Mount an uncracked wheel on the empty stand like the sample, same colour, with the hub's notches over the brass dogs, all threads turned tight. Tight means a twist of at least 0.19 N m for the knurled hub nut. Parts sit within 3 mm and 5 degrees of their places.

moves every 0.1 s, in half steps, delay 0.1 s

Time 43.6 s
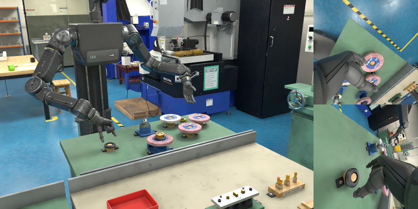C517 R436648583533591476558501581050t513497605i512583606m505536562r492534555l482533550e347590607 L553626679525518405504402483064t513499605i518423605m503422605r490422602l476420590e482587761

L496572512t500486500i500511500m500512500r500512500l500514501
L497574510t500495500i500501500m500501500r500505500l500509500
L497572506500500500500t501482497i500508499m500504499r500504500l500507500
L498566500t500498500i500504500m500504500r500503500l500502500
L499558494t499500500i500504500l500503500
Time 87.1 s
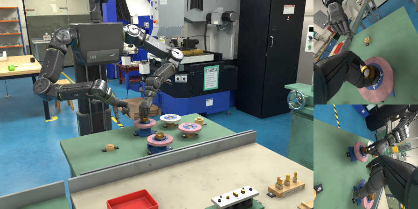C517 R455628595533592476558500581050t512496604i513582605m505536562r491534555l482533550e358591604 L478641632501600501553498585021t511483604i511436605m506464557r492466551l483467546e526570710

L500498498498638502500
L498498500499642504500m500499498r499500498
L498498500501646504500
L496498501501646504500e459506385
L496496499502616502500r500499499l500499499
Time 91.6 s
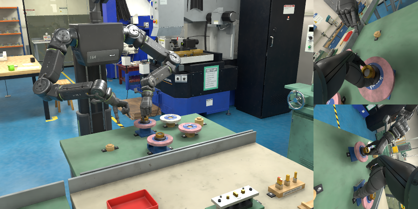C517 R455628595533591476558500581050t512496604i513582605m505536562r491534555l482533550e358591604 L478641632501600501527499596021t512483604i511436605m506463557r492466551l482466546e522576715

L504498499500636502500m500500498r500500498l500500498
L502498498500638502500m500500498
L500496500499642504500
L496496499499646504500t499482496m500499498r500499499l500499499
L496498499499648504500e460512390
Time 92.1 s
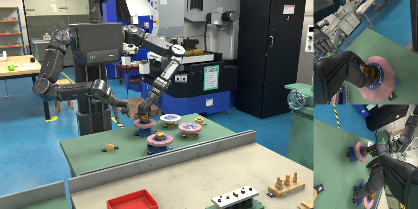C517 R454628595533591476558500581050t512496604i513582605m505536562r491534555l482533550e357591604 L479641632502600501594498535021t514483604i512437605m506463554r492466549l482467544e527565699

L496498499501638504500e459498387
L496496501502598502500
L496496501502556500500t498482496r499499499l500499499
hold
hold
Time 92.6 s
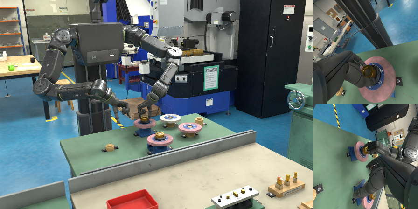C517 R455628595533592476558500581050t512496604i513582605m505536562r491534555l482533550e358591604 L479641632500600499590500457022t514484605i512437605m506462553r492465548l482465543e521565682

hold
L496498501i503518496r500499500
L496498501502494500500t499491499i502509499
L496498501500482500500t501500500i499500500r500501500
L496498501500446500500t500501500i499499500r500501500
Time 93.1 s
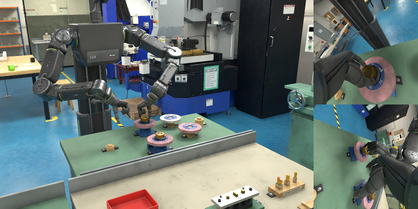C517 R455628595533592476558500581050t512496604i513582605m505536562r491534555l482533550e357591604 L479641632500600500589500455023t514485605i513437605m506462553r491464547l482465543e521565681

L498498502500406500500t500501500i499498500e529496568
L499500504500374500500t500501500i500498500
L499500504500360500500t501502500i500497500
L499500504500356500500t500504500i500495500m500501504r500501503l500501501
L497498504500358502500t499504500m500500505l500502504e518500589
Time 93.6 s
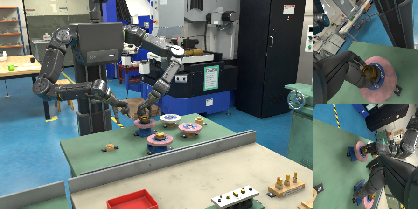C517 R455628595533592476558500581050t512496604i513582605m505536562r491534555l482533550e357591604 L479641632501600500599499513028t514488605i512434605m506462553r491465547l482465543e526564693

L494496503497360504500m500500505r500501506l500501503e497536598
L492496501496362503500t499501500m500500505l501501505
L494496501496360501500
L500494498494356499500m500501503r500500502l501501503
L503494496494352497500
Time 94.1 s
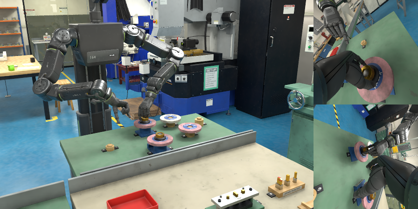C517 R455628595533592476558500581050t512496604i513582605m505536562r491534555l482533550e357591604 L478642632500600503548498588033t513492605i512430605m506463560r492467554l482467548e525571711

L504494497494352497500r500500501l500500501
L504496499494384497500
L504496501496426497500
Lm500500501
hold
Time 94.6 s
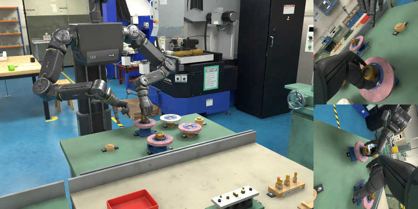C517 R455628595533592476558500581050t512496604i513582605m505536562r491534555l482533550e358591604 L478641632499600500465499594032t513492605i512430605m506464562r492467555l482467550e511588718

hold
hold
L498500502500502500500t499497500i500504500
hold
L498500502500504500500t500496500i501505500
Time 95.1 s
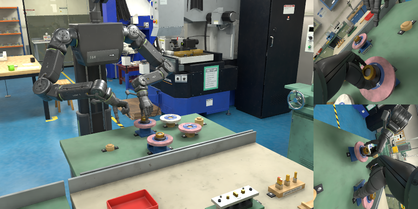C517 R455628595533592476558500581050t512496604i513582605m505536562r491534555l482533550e358591604 L479641632500600500460500592032t513491605i512431605m506464563r492467555l482467550e510590718

Lt500497500i500505500
L498498502500504500500t500496500i500502500
L498498502500504500500t500496500i500500499
L498498502500512500500t500496500i501500500
L500498502500526500500t500495500
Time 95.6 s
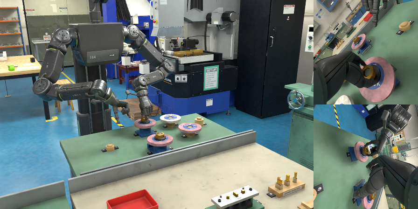C517 R455628595533592476558500581050t512496604i513582605m505536562r491534555l482533550e358591604 L479641632500600500463500593024t513486605i512434605m506464563r492467555l482467550e510589718

L500500502500562500500t500496499i500504500e544452500
L500500502500598500500t501490498i501511499m500500498r500499499l500500499
L500500502500626500500t501484496i502518497m500500497r500500497l500500498
L502498502500636502500t499482496i502518496l501500498
L502498502500638502500t499481495i502519495m500500497r500500498l501499498
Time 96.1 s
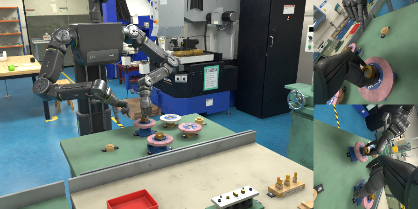C517 R454628595533591476558500581050t512496604i513582605m505536562r491534555l482533550e358591604 L478641632501600501507499600021t514483605i513436605m506463561r492466554l482467549e519580717

L504498501498636502500r500500498l501499498
L506498499498636502500m500500497r500500498l500500498
L504496497497638504500r500500498l500500498
L501496496499642504500
L499496496499644506500i502519496m500500497r500500498l500500498
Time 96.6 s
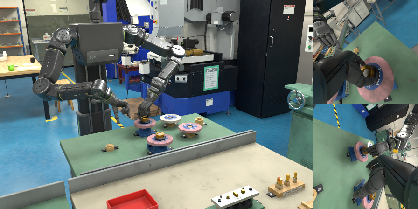C517 R454628595533591476558500581050t512496604i513582605m505536562r491534555l482533550e358591604 L479642633502600501584498554020t514482604i513436605m506463557r492466551l482467546e527565703

L497496496499646504500e465506388
L497496496499640504500e461496384
L494496497502606502500t497482496m500499498r500499499l500499499
L494496497
L494496499502528500500
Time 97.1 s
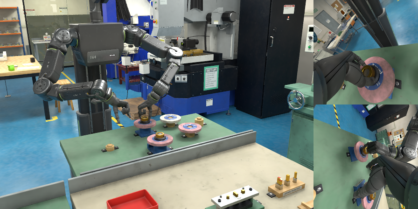C517 R455628595533592476558500581050t512496604i513582605m505536562r491534555l482533550e358591604 L479642632500600499593500464020t516483604i512437605m506463553r492466548l482466544e522566683

L494496499500510500500
Lt496480495r500499499l500499499
hold
L498498500500500500500
hold
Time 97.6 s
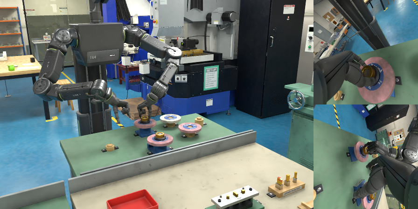C517 R455628596533592476558500581050t512496604i513582605m505536562r491534555l482533550e357591604 L479641632500600500589500453021t515484605i513437605m506462553r492465547l482465543e521565680

hold
L496498499
Lt497482495r499499500
L494498499500496500500t498491499i501508499
L492496497500490500500t500501500i500499500r500501500
L492496497500462500500r501501500
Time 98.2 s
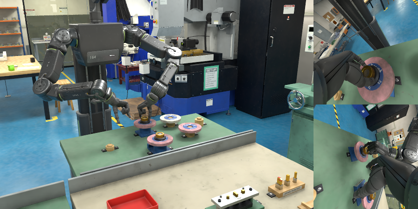C517 R455628595533592476558500581050t512496604i513582605m505536562r491534555l482533550e357591604 L479642632500600500589500454021t514483605i513437605m506462553r491464547l482465542e521565681

L492498497500424500500t500501500i500498500
L496498499500388500500t499501500i500498500e533496581
L497500504500366500500t499502500i500497500
L499498504498360500500t499506500i500496500m500501504r500501503l500500502
L499498504498358502500t499506499m500502506l500501503
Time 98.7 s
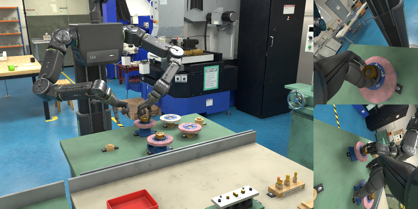C517 R455628595533592476558500581050t512496604i513582605m505536562r491534555l482533550e357591604 L479642631501600501600499503027t514488605i513434605m506462553r492465547l482465542e525565691

L496498503498360502500t499503499m500501506r499501506l501502505e508516592
L492496503497360504500t499500500m500500505l500501503e484554601
L492496501496360503500m500499504l501502503
L498494500496356501500r500500502l500501502
L502494498494354499500l500501502
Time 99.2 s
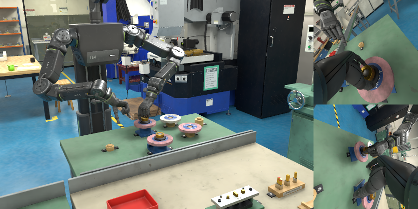C517 R455628595533592476558500581050t512496604i513582605m505536562r491534555l482533550e357591604 L478642632500600503556498583032t513492605i513431605m506464561r491466553l482467547e526570710

L504494497494350497500r500500502
L504496497494374497500
L502496498496416497500
hold
L500498502498484498500
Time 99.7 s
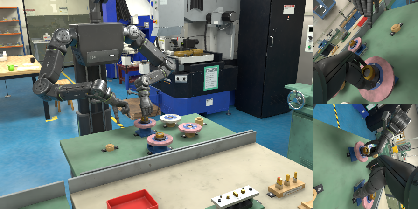C517 R455628595533592476558500581050t512496604i513582605m505536562r491534555l482533550e358591604 L478641632499600501471499596032t513492605i513431605m506463562r492467556l482468549e512588718

hold
hold
hold
hold
hold
L500500500
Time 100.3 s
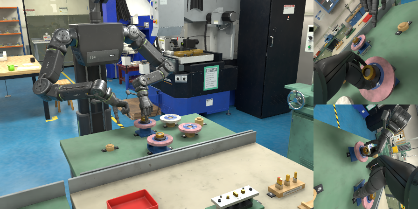C517 R455628595533591476558500581050t512496604i513582605m505536562r491534555l482533550e358591604 L479641632500600500464500593032t513492605i513431605m506463562r492467556l482468549e511589718

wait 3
Lt500498500i500503500
L500498502500502500500t500496500i500505500
Lt500496500i500505500
L500498502500504500500t500496500i500505500
L498500502t500496500i500505500
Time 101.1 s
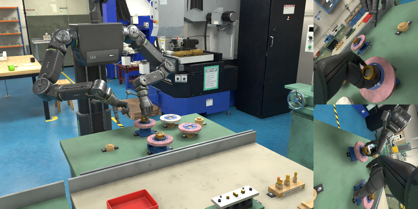C517 R455628595533592476558500581050t512496604i513582605m505536562r491534555l482533550e358591604 L479641632500600500465500594026t513488605i513435605m506463562r492467556l482468549e511589718

L498500502500506500500t500496500i499500500
L498500502500512500500t500500499i500501500
L498500502500526500500t500494499i501508499r500500499l501499500
L498500502500560500500t501487498i502516497m500500497r500500497l501499498e543454496
L498500502500596500500t501482497i503520495
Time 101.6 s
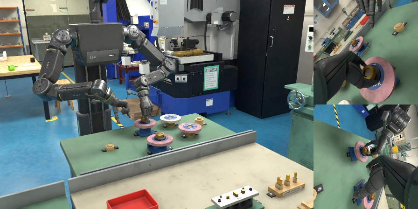C517 R455628595533591476558500581050t512496604i513582605m505536562r491534555l482533550e358591604 L479641632500600500474500597023t513485604i512437605m506463562r492467555l482467549e512588718

L497500504500622500500r500500497l500500498
L499500504500634502500t501482496i503520495m500500497l500500498
L499498504500636502500t502482496r500500498
L502498502500636502500m500500497r500500498l501499498
L504498501500636500500
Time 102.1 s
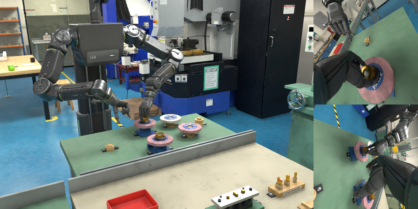C517 R455628595533592476558500581050t512496604i513582605m505536562r491534555l482533550e358591604 L478642632501600501554499584021t511484604i513438605m506463557r492467551l482467546e524572712

L502498500500638502500m500500498r500500498l500500498
L500498500499640504500
L498498500499642504500m500500498r500499498l500500498
L498498502499642504500e464508394
L498498502502636502500e461492386
